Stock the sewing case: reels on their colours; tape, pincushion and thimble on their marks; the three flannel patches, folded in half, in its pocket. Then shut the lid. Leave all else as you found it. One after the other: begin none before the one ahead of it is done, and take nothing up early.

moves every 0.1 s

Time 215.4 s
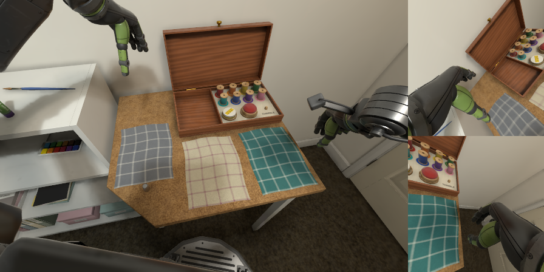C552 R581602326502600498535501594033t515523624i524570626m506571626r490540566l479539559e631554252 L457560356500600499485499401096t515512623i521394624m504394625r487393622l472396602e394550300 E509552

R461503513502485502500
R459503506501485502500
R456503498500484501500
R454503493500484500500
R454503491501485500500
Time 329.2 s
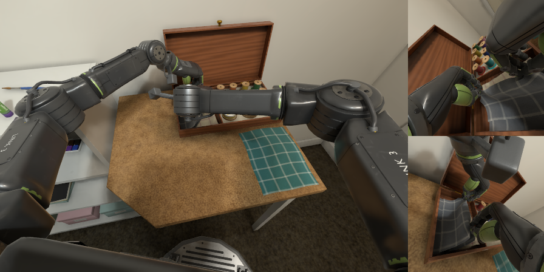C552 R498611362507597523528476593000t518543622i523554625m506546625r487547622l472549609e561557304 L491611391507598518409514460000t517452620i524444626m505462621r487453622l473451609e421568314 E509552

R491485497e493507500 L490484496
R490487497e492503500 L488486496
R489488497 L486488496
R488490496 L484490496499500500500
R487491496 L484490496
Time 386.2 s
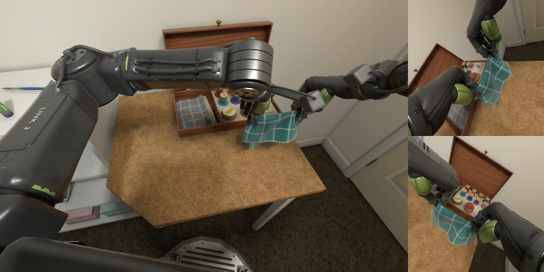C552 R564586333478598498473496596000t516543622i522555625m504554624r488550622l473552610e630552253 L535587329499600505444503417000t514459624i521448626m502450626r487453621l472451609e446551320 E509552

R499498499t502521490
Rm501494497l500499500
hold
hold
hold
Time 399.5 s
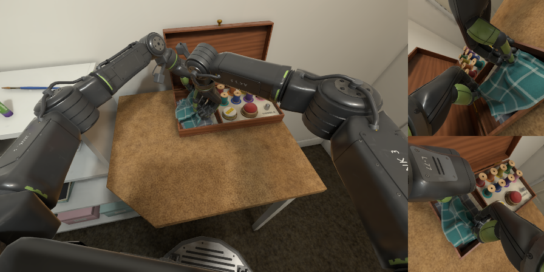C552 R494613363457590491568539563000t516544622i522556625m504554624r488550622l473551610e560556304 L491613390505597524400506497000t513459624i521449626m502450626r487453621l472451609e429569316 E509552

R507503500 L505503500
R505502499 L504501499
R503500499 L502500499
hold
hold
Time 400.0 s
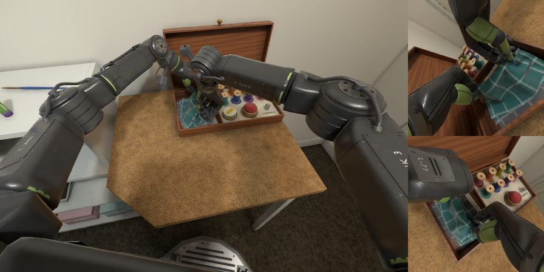C552 R496614363457590491568539563000t516544622i522556625m504554624r488550622l473551610e561556304 L492614391505597524400506496000t513459624i521449626m502450626r487453621l472451609e430570316 E509552

hold
R503500499 L502499499
R504501499 L504501499
R505502500 L505501499
R505502500 L504501500
R505502500 L504501500
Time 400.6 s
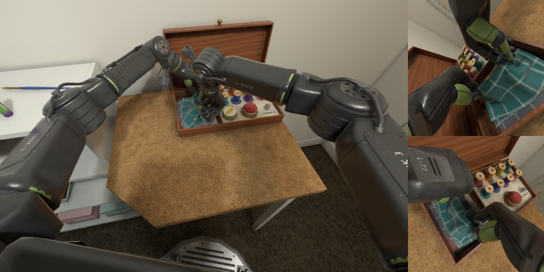C552 R498615363457590491568539562000t516544622i522556625m504554624r488550622l473551610e562557303 L494615391505597524400506496000t513459624i521449626m502450626r487453621l472451609e432570316 E509552

R504501499500501500500 L504501499
R503500499 L503500499
R502499499500500500500
hold
hold
Rt502520491m500494498 Lm503509495
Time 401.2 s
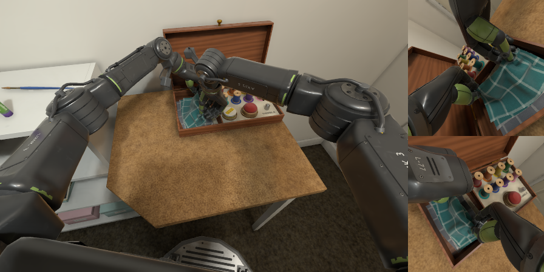C552 R499616364457590491568539562000t516544622i522556625m504554624r488550622l473551610e563557303 L495616392505597524400506496000t513459624i521449626m502450626r487453621l472451609e433571317 E509552

R501498499t501512495i498491496m500498499r500504500l499504500 L501499498t504481492i499510496m502504497r500495501l499495501
R501497499t500496500i498502499m500506500r500507500l499512501 Lt502499498i500497499m501492499r499486501l499489501
R502497499t499485502i499510500m500512500r500511500l500514500 L502498498t502513500i499487500m500487499r500484501l500483501
R502497499t500482503i500510500m500512501r500514500l499512500 L502498499501500500500t502516500i499486499m501486499r501490499l501486500
Rm500507501r500509500l501507499 L502498499t501516501i499487499r501492499
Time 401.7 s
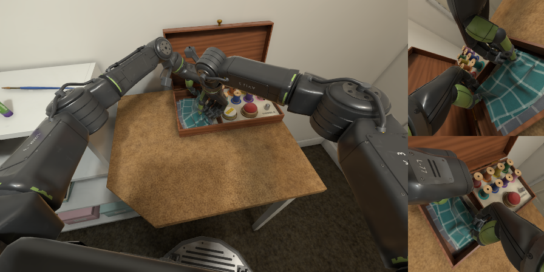C552 R500615364457590491568539562017t515532624i521564625m504564625r488561622l472565610e563557303 L495616391505597524400506496015t515467624i521438626m504437625r487438622l472435610e433571317 E509552

R501498499t500494500r500505500 L501498498t500506500i500495499m500496500r500495500l501496499
R502498499t500499500r500502500 Li500499500
Rr500501500l500501500 Lt500499500
hold
Li500501500
hold
R501498499
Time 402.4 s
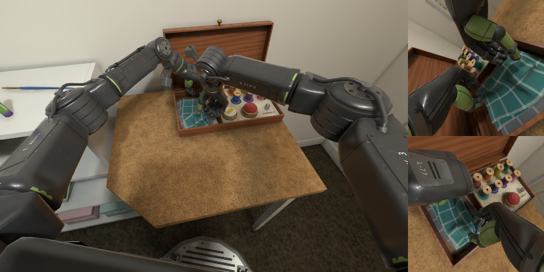C552 R500615364457590491568539562025t515527624i521567625m504567625r488567622l473569609e564557303 L495616391505597525400506496025t515473624i521434625m504433625r487433622l473431609e432571316 E509552

R503495499 L502496498
R505492499 L503492498
R508489499 L504488497e501492502
R511485499501499500500 L504485496
R513482498502498500500 L503482495499499500500
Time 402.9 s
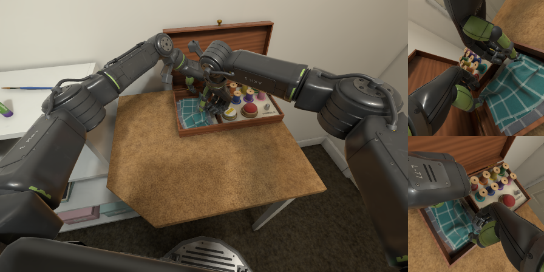C552 R503611364457590491568538563025t515527624i521567625m504567625r488567622l473569609e567554303 L496612391505597525400506496025t515473624i521434625m504433625r487433622l473431609e432568317 E509552

R514480497502497499500 L503480493499497499500
R515479496503494498500 L501479491499495498500
R514480495504491498500 L498479490498493498500
R513482494505491498500 L497479490498493498500
R511484494504492498500 L497482490498493498500
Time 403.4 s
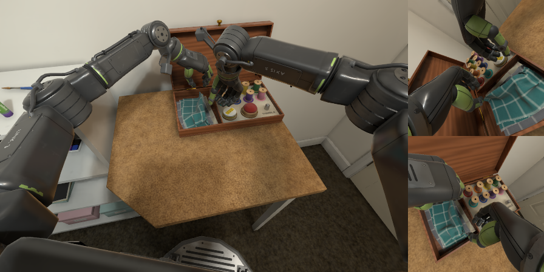C552 R510601362461592492561532573025t515527624i521567625m504567625r488567622l473569609e576549301 L496601387506597522401509487025t515473624i521434625m504433625r487433622l473431609e425565316 E509552

R508488495503494498500 L498487492498494498500
R506492496502496499500 L499490495499496499500
L499494497
hold
R500499499
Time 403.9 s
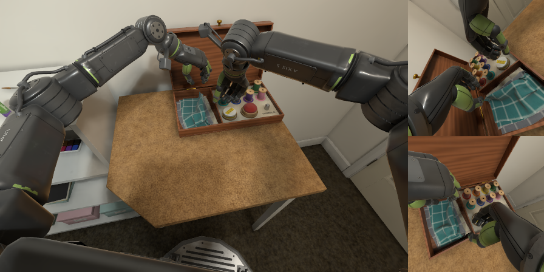C552 R513598361463593493557529577025t515527624i521567625m504567625r488567622l473569609e580547300 L495597384506598521403510480025t515473624i521434625m504433625r487433622l473431609e422563315 E509552

hold
hold
R498500499499501500500t500505500i500490500m500495500r500495500l500495500 L500500499t500490500i500509500m500510500r500506500l500505500
R494501500498503499500 L498502500500500499500t500494499i500503500m500502500r500505500
R489504500496506499500t500505500i500495500m500495500r500495500l500495500 L496504501500500498500t500497500i500503500m500503500r500505500
R485505501495508498500t500505500i500497500m500495500r500494500l500494500 L494506502501500498500t500497500i500504500m500504500r500505500l500505500
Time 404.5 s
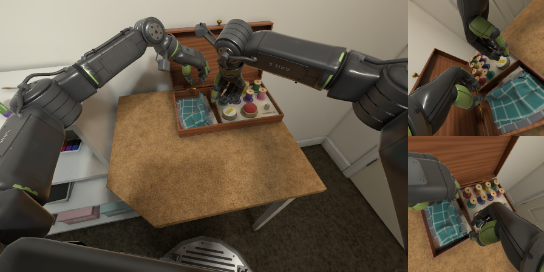C552 R510599362463593491560531573014t515532624i521558625m504562625r488562622l472564609e575547301 L494598385508597521403512480014t515467624i521438625m504437625r487438622l473436609e421564315 E509552

R482507502494510498500t500504500m500495500 L493507503501500498500t500498501m500505500
R481507502493511498500t500501500i500499500m500499500 L493508503501499498500t500497500m500505500l500504500e496503498
R481508502493512498500t500507498i499495499m500498499 L493509503501499497500t500495498i500504499m500502499
R481509501493511498500t500501500i500499500m500499500 L494510503501500497500t501485495i500508497m501505498
R485514501495507499500t500506498i500497499m500498499 L495515502t500497499i500502499m500501499
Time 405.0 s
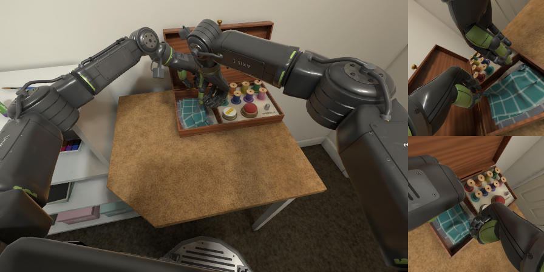C552 R501603363465593487574536557004t515537624i521555625m504558625r488557622l472559609e556549304 L491603387512597523403516480003t515462623i521444625m504443625r487442622l472441609e419568313 E509552

R489518500498504500500t501509497i500496498m500497499 L498519501501500500500t501493498i500503499m500502499
R493519500499502500500t500499500i500502500m499500500 L500521500501500500500t500503501i500499500m500499501
R495518499t499496502m500501501 L501519499t500497499i500502499m500501500
R497514499i500503501 L500515499t500503501i500499500m500499501
R498509499501500500500 L500510499t500498500i500502500m500501500
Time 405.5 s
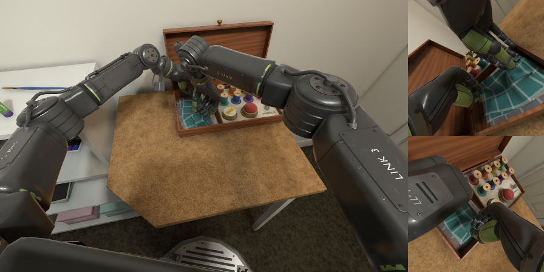C552 R495613363465592485577538551004t515537624i521556625m504557625r488557622l472559609e549554303 L490614388513596523404517480000t515458622i521446624m504445624r487442622l472441609e419573312 E509552

R500504499 L501504499t501494498i499504499m500501499
Lt500505502i500498501m500498501
Li500497501
hold
hold
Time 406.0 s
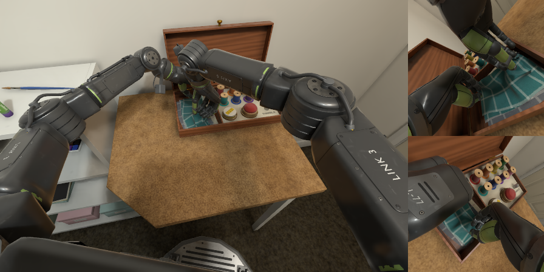C552 R495615363465593486577537551005t515537625i521557625m504557625r488557622l472559609e549555303 L490616388513596523404517480005t515463624i521444625m504443626r487442622l472441609e420574312 E509552

R502499499 L502499499
R503500499 L503500499
R505501499 L505500500
R506501499 L506500500
R507501500 L506500500
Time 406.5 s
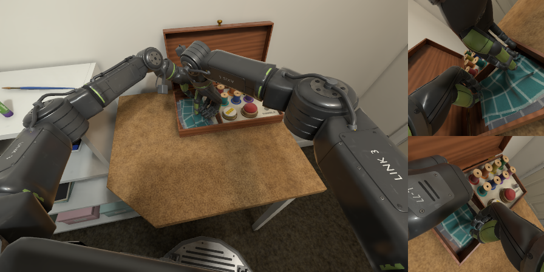C552 R497615364465593486577537551005t515537625i521557625m504557625r488557622l472559609e550555304 L491616388513596523404517480005t515463624i521444625m504443626r487442622l472441609e421574312 E509552

R506501500 L506501500
R505501500 L506501500
R505501499500501500500 L506501499
R506501499 L505500500
R506501500 L506500500
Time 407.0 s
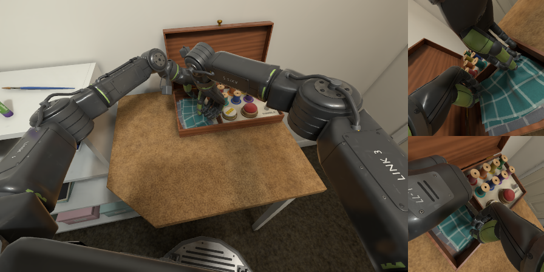C552 R500617364465593486578537551005t515537625i521557625m504557625r488557622l472559609e552556304 L494618389512596523404517480005t515463624i521444625m504443626r487442622l472441609e424575313 E509552

R506501500 L506500500
R505501500 L506501499
R505501499 L506501499
R505501499 L506501500
R505501500 L506501500
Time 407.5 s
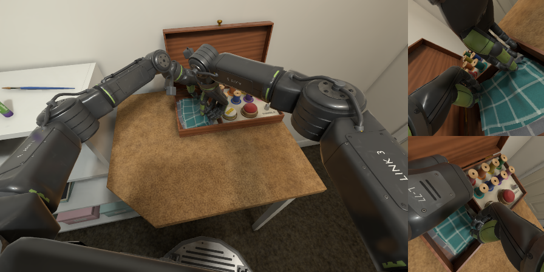C552 R502618365465593486578537551005t515537625i521557625m504557625r488557622l472559609e554556304 L497619390512596523404517480005t515463624i521444625m504443626r487442622l472441609e426575314 E509552

R505501500 L506500500
R506501500 L506500500
R506500499 L505500500
R505500499 L505500499
R504500499 L505500499
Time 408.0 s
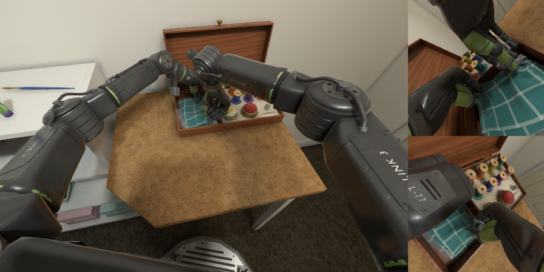C552 R504619365465593486578537551005t515537625i521557625m504557625r488557622l472559609e556557304 L500620390513596523404517480005t515463624i521444625m504443626r487442622l472441609e429576314 E509552

R503500499 L504500499
hold
R501499499 L501499499
R501499499
hold
R501497499 L501497499
R501494499 L501493499
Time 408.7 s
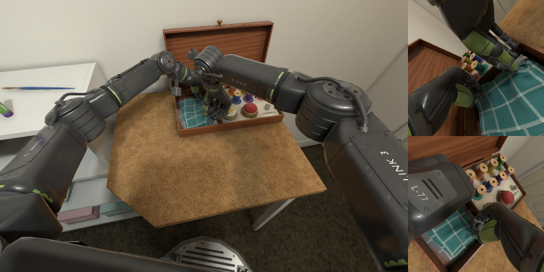C552 R505619365465593486578537551005t515537625i521557625m504557625r488557622l472559609e556557304 L501619390513596523404517480005t515463624i521444625m504443626r487442622l472441609e430576315 E509552

R502489499 L501488498
R503484498500499500500 L501483497
R505481497501498500500 L501480496501499500500e495488503
R507479497502497500500 L500479495
R509480496503494500500 L499479494502500501500
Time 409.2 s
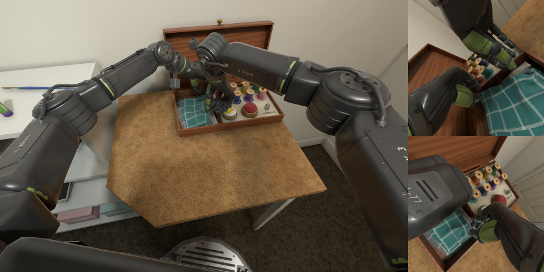C552 R507610365466593486576536554005t515537625i521557625m504557625r488557622l472559609e560552304 L501610389512596525404518479005t515463624i521444625m504443626r487442622l472441609e427571315 E509552

R511482495505491499500 L498480493502500502500
R513484494506490498500 L498482491502500502500
R514485493506490498500 L497484490503499502500
R514484493506489498500 L497484491503499501500
R513485493506489498500 L497483491503500501500
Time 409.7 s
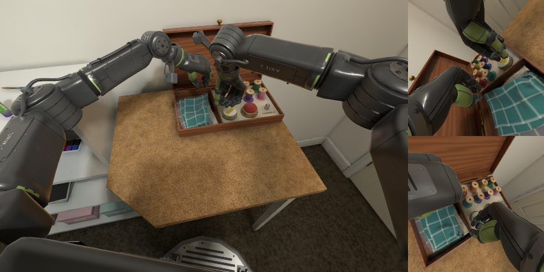C552 R514602362471595490564527572005t515537625i521557625m504557625r488557622l472559609e573547302 L499601385509595530403516479005t515463624i521444625m504443626r487442622l472441609e421567314 E509552

R513486494506489499500 L497484491502500502500
R512488494506490499500e521499494 L497486492502500502500
R510489495505492499500 L498488493502500501500
R507492496503494499500 L498491494
R505494497502496499500 L499494496501500500500
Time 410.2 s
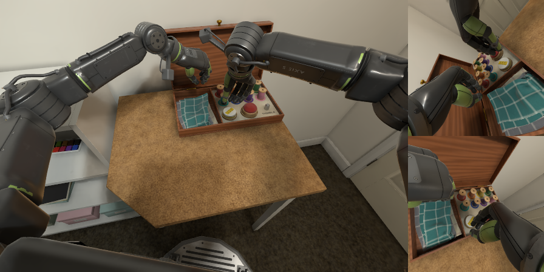C552 R519597361474597494553519583005t515537625i521557625m504557625r488557622l472559609e583545299 L497595382507594533403514480005t515463624i521444625m504443626r487442622l472441609e416564313 E509552

hold
hold
R501499499
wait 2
R506498497500499500500t500491500i500509500m500509500r500509500l500507500 L502495499501499501500t500509500i500490500m500491500r500491500l500492500
R512497495501498500500t500487500i500512500m500512500r500512500l500508500 L503491500502499502500t500516500i500483500m500488499r501489499l500485500
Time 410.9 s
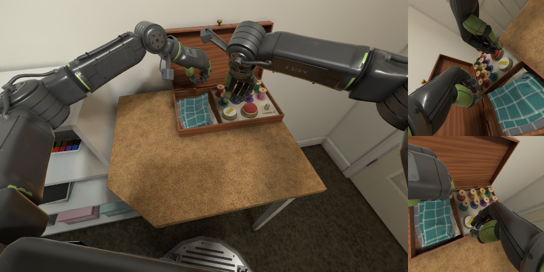C552 R520596360475597495552518583006t515537625i521557625m504557625r488558622l472559609e585544298 L497595382507594533403514480006t515464624i521443625m504443626r487442622l472441609e416563313 E509552

R519496492501497499500i500511500r500511500l500508500 L505486500504500502500m500487500
R525495490501496498500m500505500l500507500 L506483501505500502500t500509500m500491500r500491500l500491500
R530495488502495498500 L506480502506499503500l500496500
R534494487502494498500 L507477502507499503500
R535494487502494497500 L508476502507499503500m500499500e507484504
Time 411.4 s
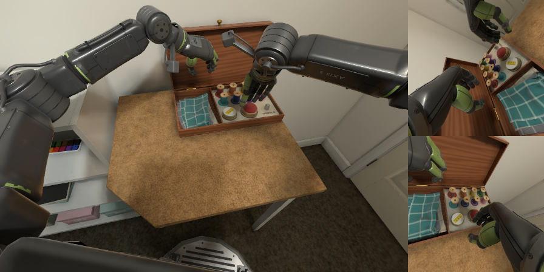C552 R535594355478597495545514588030t515524625i521569625m504569625r488570622l472571609e598543291 L500585384502590543403511480038t515479625i521427625m504427625r488427622l472425609e418558314 E509552

R535493487502494497500 L508476502507499503500r500499500
R535494487502494497500 L507476502507499504500
R535494487502494497500 L507477502507500504500
R535494487501494497500 L507477503507500503500
R534494487501494497500 L507478504507499503500
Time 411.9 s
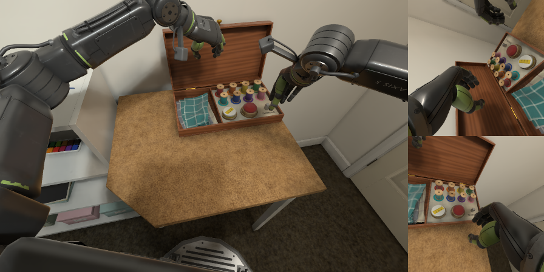C552 R554591349484599497535509593030t515524625i521569625m504569625r488570622l472571609e614543278 L503573387495584554402508480038t515480625i521427625m504427625r488426622l472424609e422550316 E509552

R533494486502494497500 L508479508507499503500
R533495484502493497500 L509482513507499503500
R532496482501493497500 L510485517507500503500
R532497481501493496500 L511487520508500504500
R532497481501493496500 L511488522508500504500
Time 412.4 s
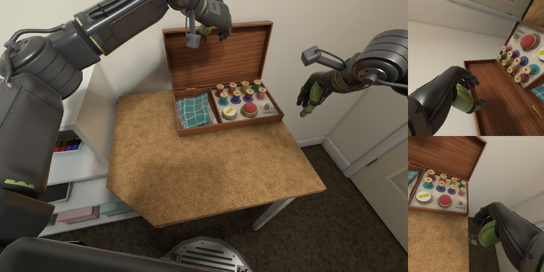C552 R573589340490600498523504597030t515524625i521569625m504569625r488570622l472571609e626545261 L508563395490576565402504480038t515480625i521427625m504427625r488426622l472424609e431546318 E509552

R531496482501493496500 L511488522507500503500
R531496482501493496500e514501466 L510488522507500503500
R530497482501493496500 L510488521508500503500
R527497483501494497500 L509488519508500503500
R524497485501495497500 L507490516506500503500
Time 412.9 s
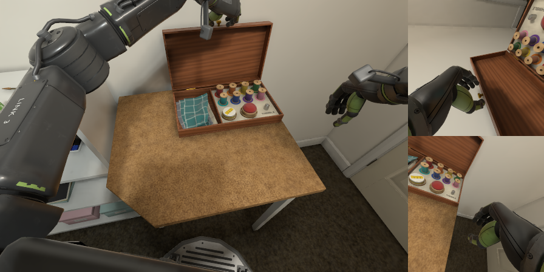C552 R588589332497600499512501599030t515524625i521569625m504569625r488570622l472571609e633547244 L514558407485567573402501480038t515480625i521427625m504427625r488426622l472424609e444543320 E509552

R517497488501496498500 L505492512504500502500
R511498492500497498500 L503495508503500501500
R505499496 L501497504
hold
hold
